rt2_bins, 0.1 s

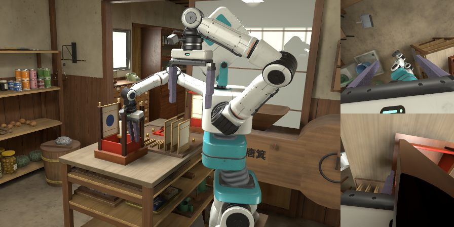R 509 -154 109, -8 -21 -98, 94 -35 0, 21. L 180 400 431, 0 0 -100, 87 -50 0, 128. Base. Camera 111 1350 604, 13 -97 -22, -99 -14 3

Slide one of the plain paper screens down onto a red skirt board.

0 128 128 145 128 128 128 214 128 128 128 128 128 128 0 128 128 128
